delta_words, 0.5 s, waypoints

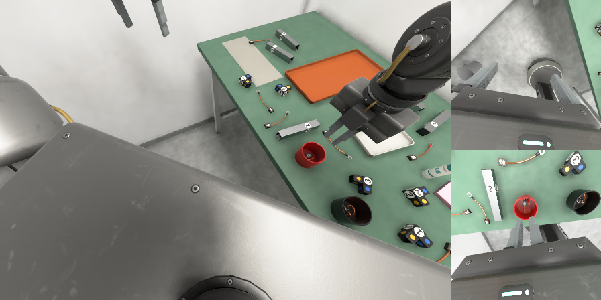R 260 310 183, 0 100 0, 51 0 -86, 14. L -219 226 487, 0 100 0, 93 0 -37, 110. Base. Camera 450, 0 90 43, 100 0 0

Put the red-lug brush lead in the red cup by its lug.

R up 12 tipaway 0 L right 0 B500500500
